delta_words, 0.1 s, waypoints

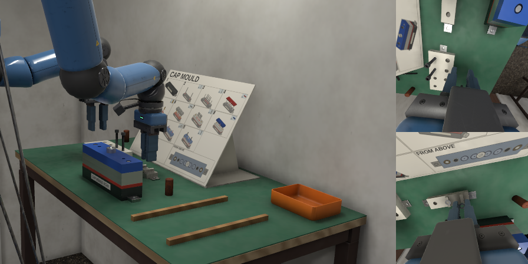R -119 357 1339, 0 100 0, 59 0 -81, 15. L -284 306 1465, 0 100 0, -81 0 -59, 26. Base. Camera 415, 1 21 98, 100 -4 0

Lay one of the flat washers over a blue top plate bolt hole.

R left 17 up 54 near 53 tipaway 0 close 15 L right 0 tipaway 0 B500500500
